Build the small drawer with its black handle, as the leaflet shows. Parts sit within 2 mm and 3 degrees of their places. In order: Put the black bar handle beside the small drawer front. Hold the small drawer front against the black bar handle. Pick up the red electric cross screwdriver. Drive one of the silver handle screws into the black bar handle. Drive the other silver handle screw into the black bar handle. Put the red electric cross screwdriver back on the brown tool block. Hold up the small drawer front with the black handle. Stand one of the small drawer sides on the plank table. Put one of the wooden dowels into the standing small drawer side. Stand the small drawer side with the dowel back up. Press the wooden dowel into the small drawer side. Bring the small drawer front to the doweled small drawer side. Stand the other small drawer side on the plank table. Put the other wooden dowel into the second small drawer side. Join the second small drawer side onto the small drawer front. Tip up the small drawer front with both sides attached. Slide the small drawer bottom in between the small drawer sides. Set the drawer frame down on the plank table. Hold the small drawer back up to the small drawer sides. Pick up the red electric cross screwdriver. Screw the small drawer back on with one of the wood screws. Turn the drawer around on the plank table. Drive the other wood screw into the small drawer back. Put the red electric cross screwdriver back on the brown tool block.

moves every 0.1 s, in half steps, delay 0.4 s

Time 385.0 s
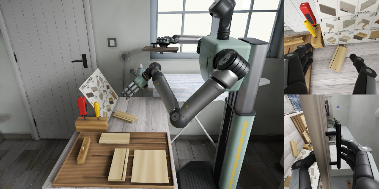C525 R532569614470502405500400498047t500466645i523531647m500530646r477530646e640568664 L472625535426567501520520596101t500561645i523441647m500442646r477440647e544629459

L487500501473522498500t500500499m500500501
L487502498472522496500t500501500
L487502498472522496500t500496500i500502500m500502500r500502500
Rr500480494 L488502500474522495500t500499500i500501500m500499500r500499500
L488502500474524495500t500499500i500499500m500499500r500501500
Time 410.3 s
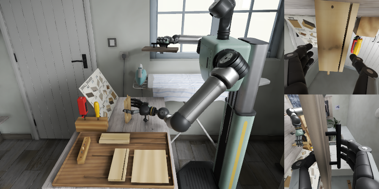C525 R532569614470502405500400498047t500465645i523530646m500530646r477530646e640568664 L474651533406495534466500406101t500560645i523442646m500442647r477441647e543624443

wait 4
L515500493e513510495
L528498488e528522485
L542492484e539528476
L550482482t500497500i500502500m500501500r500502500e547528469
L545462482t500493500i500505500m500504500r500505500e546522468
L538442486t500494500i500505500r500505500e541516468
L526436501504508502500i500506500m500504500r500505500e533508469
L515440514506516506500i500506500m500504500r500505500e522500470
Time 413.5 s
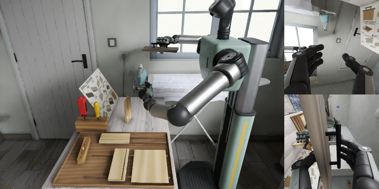C525 R532569614470502405500400498047t500465645i523530646m500530646r477530646e640568664 L496628562485497599401508486051t500538645i523472646m500468647r477471647e534601425

L503490501471520487500t500495500i500505500m500506500r500505500
L499490498471516487500t500495500i500505500m500506500r500505500
L494490494469512488500t500495500i500505500m500506500r500505500
L494488490468510489500t500495500i500505500m500506500r500505500
L490486487465506488500t500495500i500505500m500506500r500505500e480428528
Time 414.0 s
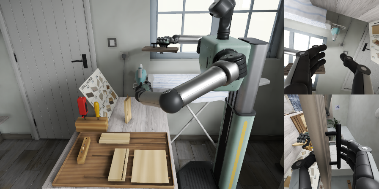C525 R532569614470502405500400498047t500465645i523530646m500530646r477530646e640568664 L498627564508521598402519504036t500531645i523480646m500477647r477478646e526586429

Re497502502 L489488486465504488500t500495500i500505500m500506500r500505500e481430535
L489488486465504488500t500495500i500505500m500506500r500505500
Rm500480494 L486488485466500490500t500495500i500505500m500506500r500505500
L484490481466494490500t500495500i500505500m500506500r500505500
Ri500480494 L483488480466492490500t500495500i500505500m500506500r500505500
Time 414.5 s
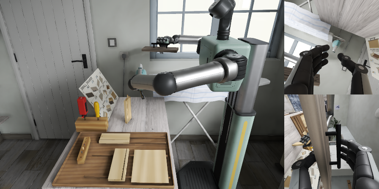C525 R532569614470502405500400498047t500465645i523530646m500530646r477530646e640569664 L495625562520547586406533504021t500524645i523487647m500485647r477485647e521568435

L482488478467490492500t500495500i500505500m500505499r500505500
L481488476467488492500t500495500r500505500
L479490477465486493500t500495500m500502500
L479490477466486495500t500495500
L481488476469482495500t500495500m500501500
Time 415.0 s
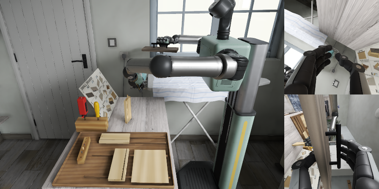C525 R532569614470502405500400498047t500465645i523530646m500530646r477530646e640568664 L491623557522570568410541487006t500517645i523494647m500494647r477492647e519554445

L481488476472480496500t500495500
L480490475472478496500t500495500
L480492475471476499500t500495500
L481492476472476500500t500497498i500502499m500503499r500502499
L481490476473476498500t500497498
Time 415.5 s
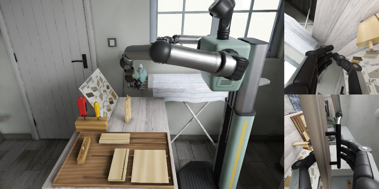C525 R532569614470502405500400498047t500465645i523530646m500530646r477530646e640568664 L485621551517586548416539461000t500511645i523496647m500495647r477496647e519542456

L483490475474476499500t500497498e510472555
L484490477475474501500
L487492478478472502500
L488492477481470504500
L488492477481468504500
